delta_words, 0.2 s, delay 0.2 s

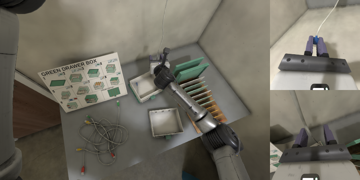R 116 558 442, -11 31 94, 99 0 11, 50. L 108 64 451, 36 87 33, -93 36 8, 14. Base. Head 17 66. Camera 802, 0 91 41, 100 0 0

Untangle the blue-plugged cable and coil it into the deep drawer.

R up 1 tipaway 0 close 40 L up 1 close 14 B500500500
